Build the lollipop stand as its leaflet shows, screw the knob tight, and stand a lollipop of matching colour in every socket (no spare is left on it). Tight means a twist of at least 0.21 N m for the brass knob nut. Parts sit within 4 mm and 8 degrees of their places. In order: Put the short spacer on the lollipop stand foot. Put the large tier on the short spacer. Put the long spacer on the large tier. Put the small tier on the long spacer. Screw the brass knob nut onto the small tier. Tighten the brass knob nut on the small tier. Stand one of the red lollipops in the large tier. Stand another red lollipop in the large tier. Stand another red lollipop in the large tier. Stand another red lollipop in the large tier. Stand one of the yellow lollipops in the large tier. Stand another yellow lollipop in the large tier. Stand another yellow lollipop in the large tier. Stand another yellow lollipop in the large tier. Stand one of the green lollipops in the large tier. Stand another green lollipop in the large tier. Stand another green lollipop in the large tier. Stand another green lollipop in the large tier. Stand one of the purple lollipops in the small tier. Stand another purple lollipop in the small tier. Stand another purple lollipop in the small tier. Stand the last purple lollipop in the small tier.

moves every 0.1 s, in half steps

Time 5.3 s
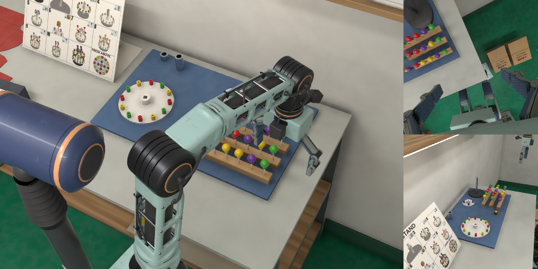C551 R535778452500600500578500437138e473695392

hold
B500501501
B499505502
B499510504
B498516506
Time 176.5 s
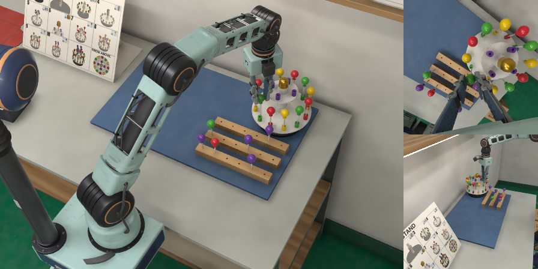C551 R527809532499600500594501534023e472716469

hold
hold
R499512503
R496524506
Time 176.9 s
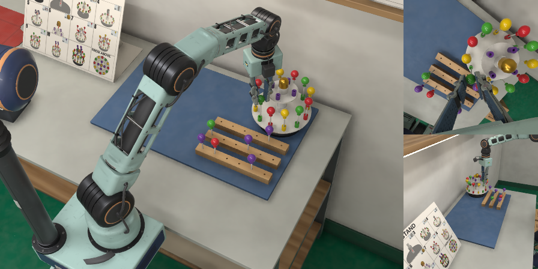C551 R527811532500600500594500534023e472716469

R496530506499500498500
R497528503499500496500
R498516501
hold
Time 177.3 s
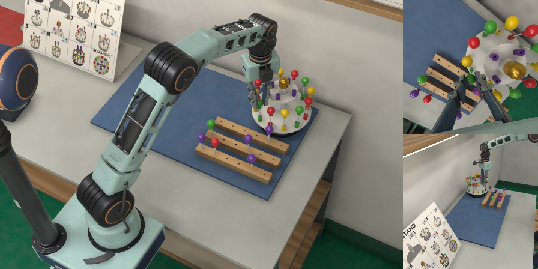C551 R527815533501600500594499534023e472717471

hold
R500500500500500500514
R500500500500500500509
hold
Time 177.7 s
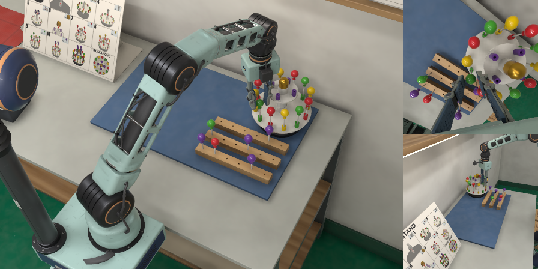C551 R527815533501600500594499534033e472717471

hold
R500494500
R500470500502502499500
R499446498504504501507
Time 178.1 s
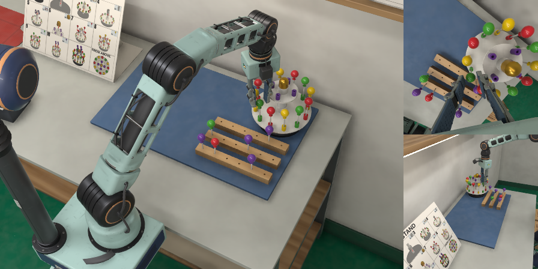C551 R527813533501600500594499533033e471716470

R497442490513512500500
R494456481521522501500
R488476462526526502500
R483496449526526502500
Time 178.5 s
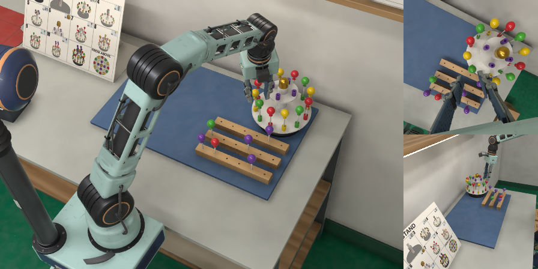C551 R525803528502599514598495519038e465707459

R481510441525524500500
R479516435525524500500
R477516434526526502500
R477516434526526502500
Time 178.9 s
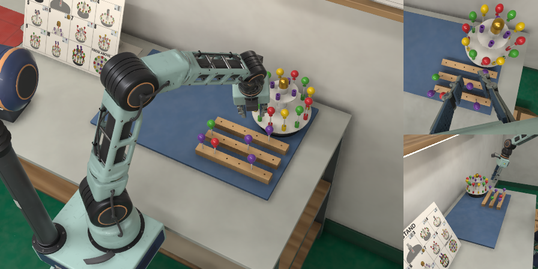C551 R520806514506594533600494499040e454699445

R477518436524524503500
R480522439524524503500
R485530452524524503500
R489536466524524503500
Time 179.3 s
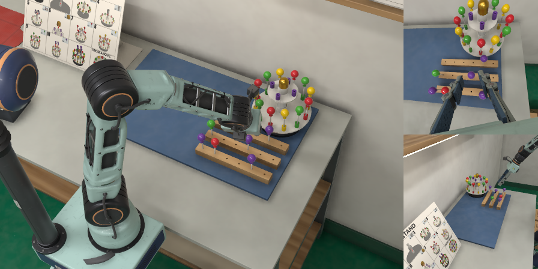C551 R516812502513586549598497479040e446696437

R494536481519518500500
R498530492513512500500
R499520498506508500500
hold
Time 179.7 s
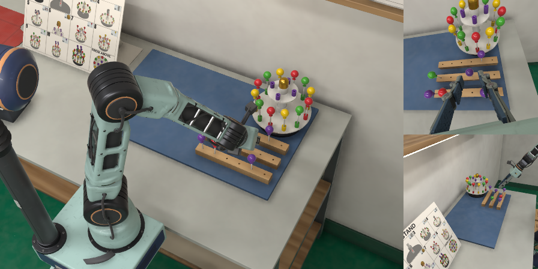C551 R515818499519581556595500468040e448697436

R500500500
hold
R501504504
R502522518
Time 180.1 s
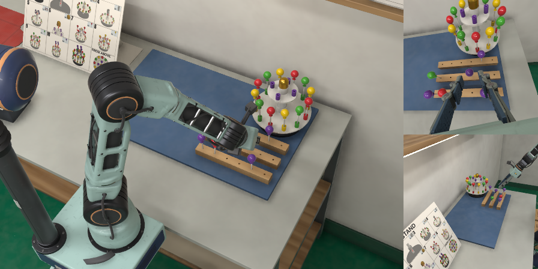C551 R515819500519581556595500468040e448697436

R502542533
R505546534
R506538525
R502520514500500500500
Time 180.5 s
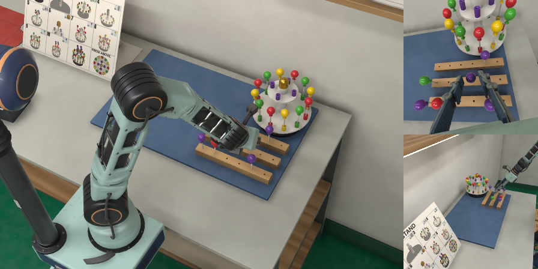C551 R516828506518581556595500469040e459700439

hold
R500500500
R500500500500500500481
hold
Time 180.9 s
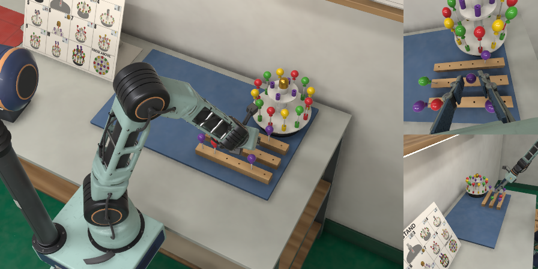C551 R516828506518581556595500469034e460701439

R500500500
hold
R500496500
R500470500
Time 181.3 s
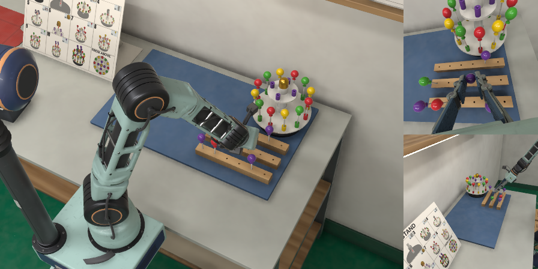C551 R516827506518581556595500469024e460701439

R503440501500502500496
R504418507500514500500
R507410517500526500500
R515414533500530500500
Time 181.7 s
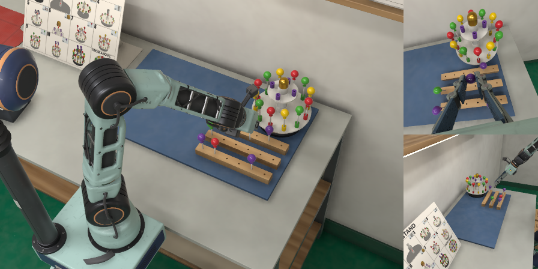C551 R517812508524581554591500459024e444696438

R524422547500530500500
R529432558500530500500
R530438562501530502500
R533440565500530500500
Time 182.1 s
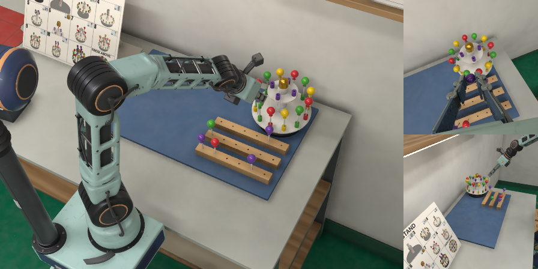C551 R524794521536581546578500438024e439695439

R535446571500530500500
R539458576502532499500
R545472580501534497500
R549488581501534497500
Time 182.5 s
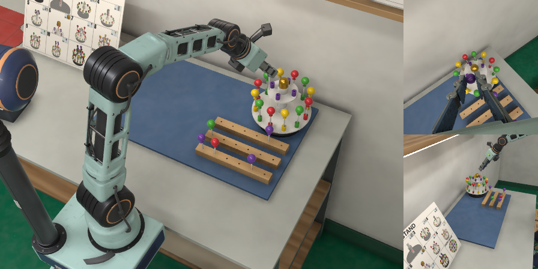C551 R533785538546581535561500421024e446698450

R554500582501532497500
R556498558501530497500
R557486528502530499500
R540498508502520499500
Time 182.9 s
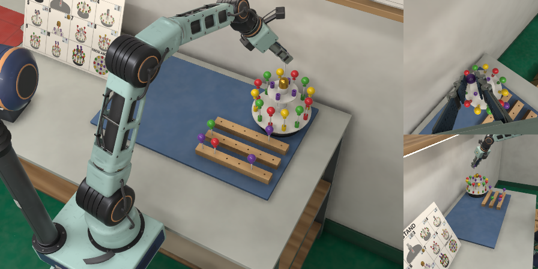C551 R544784549552581525544500410024e453705466

R517524501502508499500
R502526499501502497500
hold
R499500498
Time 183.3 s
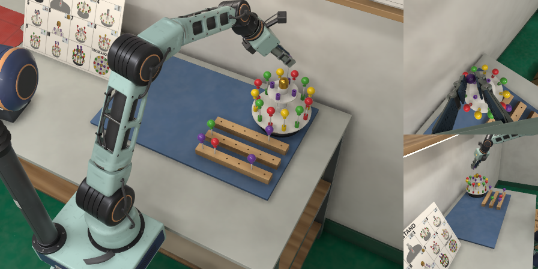C551 R546788549554581524540500408024e454707468

hold
hold
R505506503499500503500
R510510505497500503500
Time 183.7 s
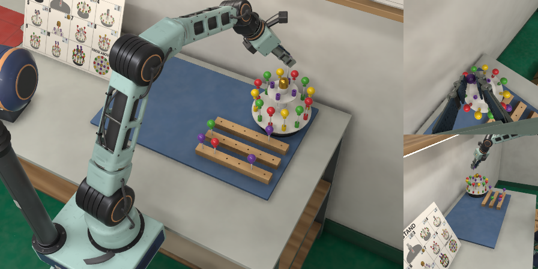C551 R546788549553581524540500408024e455707468

R510518505497500503500
R506522504497500503500
R505522503495500504500
R504522505493500504500
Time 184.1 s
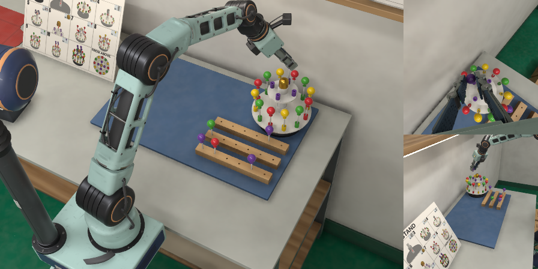C551 R548793550551584520540498408024e458710471

R503516503495500504500
R501506502
hold
R500504500498500501500
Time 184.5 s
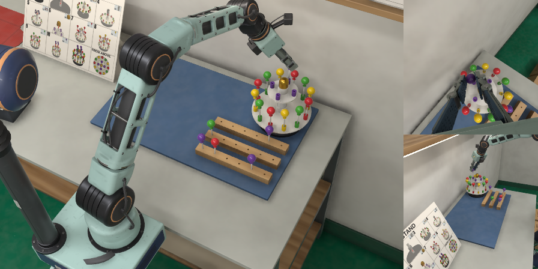C551 R548794550550584519540497409024e459711473

hold
hold
R500504500500500500515
R500504500500500500509
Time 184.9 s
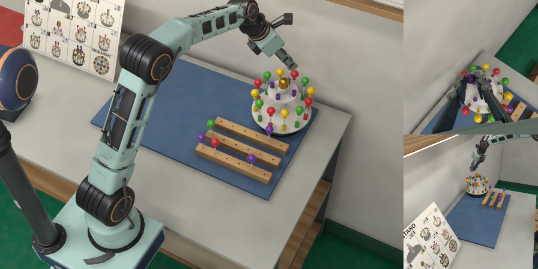C551 R548794550550585519540497409026e459711473

hold
hold
hold
hold
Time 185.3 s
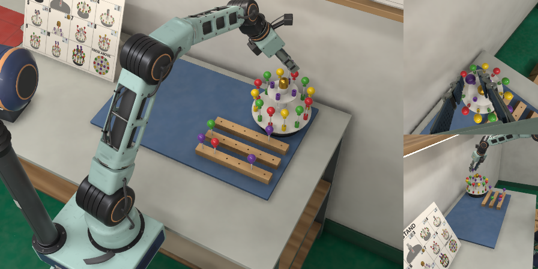C551 R549794550550585519540497409039e459711473

hold
hold
R497498499
R486478494
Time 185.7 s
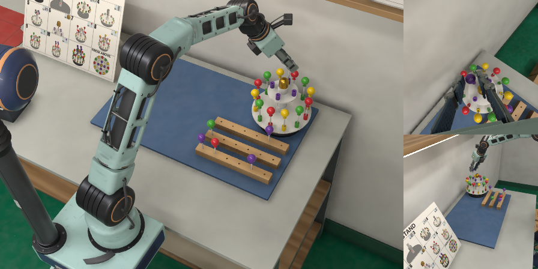C551 R548794550550585519540497409033e459711473

R469454487500500500506
R445466473500504500500
R428500460501510502500
R419528457501512502500
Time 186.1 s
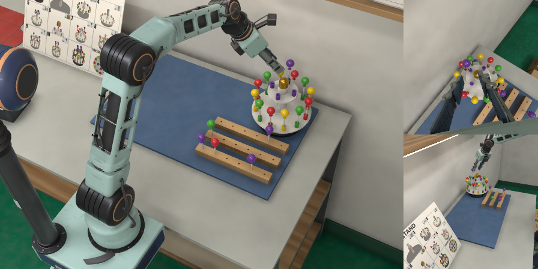C551 R535789544550585518536498407039e451705466

R418540453500512500500
R418546453500512500500
R418548453499512503500
R420548452499514503500
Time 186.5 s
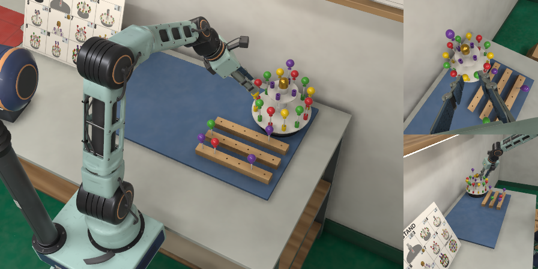C551 R517800534552584514528498404039e440700460

R418548453501514502500
R418544453501514502500
R415540452499514503500
R415538450499512503500
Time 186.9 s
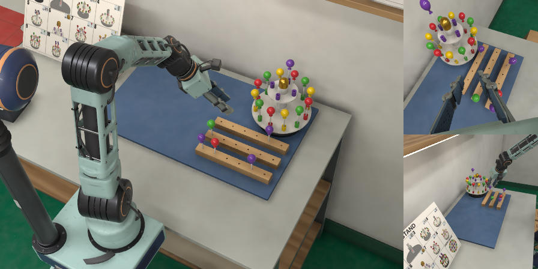C551 R500808525553585510519499402039e434697454

R413536450501512502500
R413532450501514502500
R415528452501514502500
R430522458500510500500
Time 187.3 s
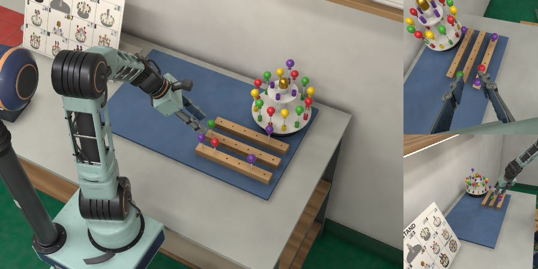C551 R481815514553585506510501401039e430696448

R446514469498508501500
R470508485
R491504497499502503500
R500502500
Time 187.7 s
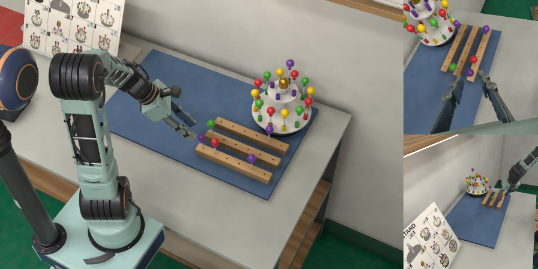C551 R474817510553585504507500400039e428695447

hold
hold
R509520503
R521544506
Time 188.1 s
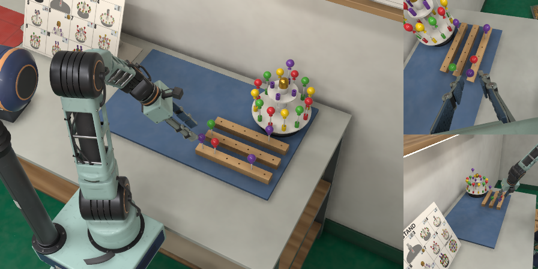C551 R475820510553585503506500400039e429696448

R527550506
R525542505
R515524501
R506510500
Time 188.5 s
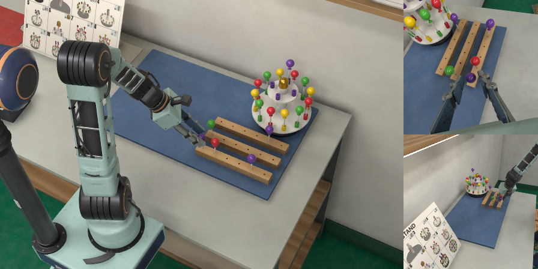C551 R480828511553585503506500400039e430698458

hold
R497500499500500500482
hold
hold
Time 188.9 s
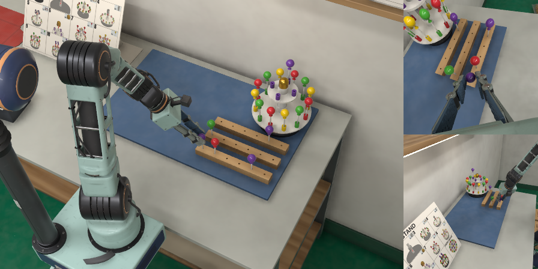C551 R480828511553585503506500400026e430698458

hold
R500498500
R501474502
R501446502500498500495
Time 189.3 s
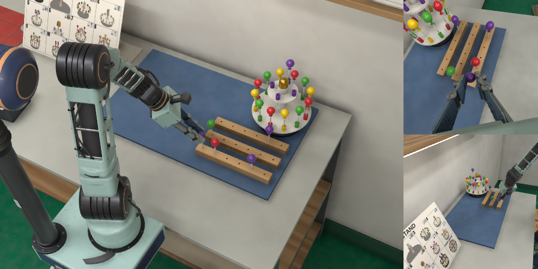C551 R480826511553585503506500400024e430698456

R503422501500492500500
R508410506500482500500
R529414518500476500500
R552430530500476500500
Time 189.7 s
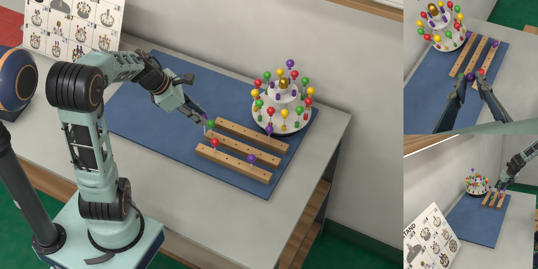C551 R482808512552585510519500402024e429695439

R568446543500476500500
R574454548499476498500
R575460550499476498500
R577460549501476497500
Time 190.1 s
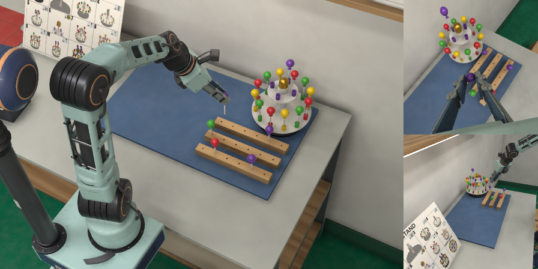C551 R500796524548585520538500407024e431695441

R578458546501476497500
R576458547502476499500
R576458547502476499500
R576458547501476497500
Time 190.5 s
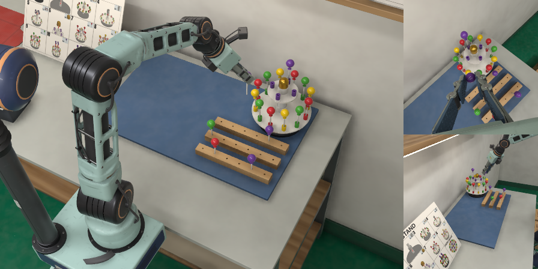C551 R517786534544585528554500416024e436696448

R574458548501476497500
R575462549499476498500
R566486542500476500500
R550518532502474499500
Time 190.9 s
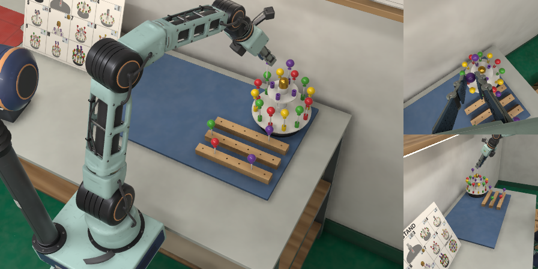C551 R532781543538586535568500427024e445700458

R529534518503480497500
R510540505
R497528499
R497512499
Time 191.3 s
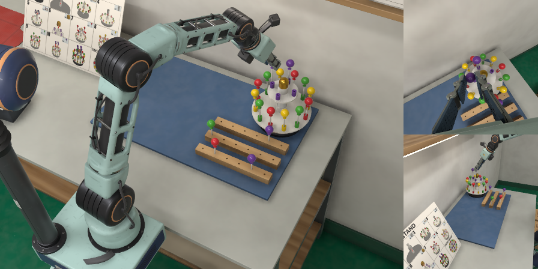C551 R535788545537585539573500431024e450702460

hold
hold
R504508501
R509516501
R507520502497500499500
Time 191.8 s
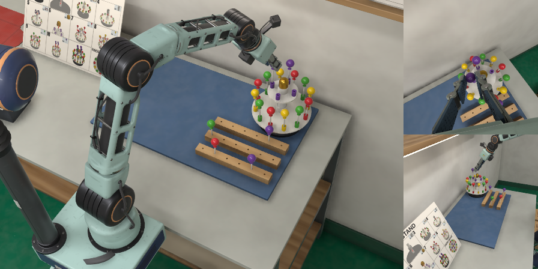C551 R535789545537585539572500431024e451702461

R499520503497500497500
R495520504494500494500
R495518504494500494500
R497512503
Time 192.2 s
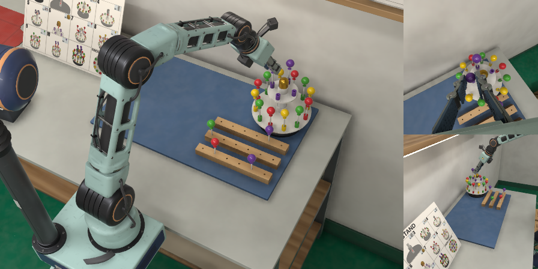C551 R535793546539585536573496431024e450703464

R500504500497500499500
R500504500
hold
R500504500500500500514
